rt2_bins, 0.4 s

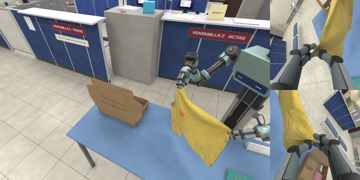R 642 -156 501, 70 48 -54, 69 -22 69, 0, tips 0 -6 146, 12 3 147, -12 1 145. L 643 245 501, 69 -49 -54, -69 -22 -69, 0, tips 0 8 146, 12 -4 148, -12 -1 146. Base. Camera 1207 374 1122, -30 -68 -67, -91 42 -2

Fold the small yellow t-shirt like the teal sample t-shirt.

0 128 129 128 128 128 128 255 128 128 128 128 128 128 128 128 128 128 129 128 128 128 128 255 128 128 128 128 128 128 128 128 128 128 128 128
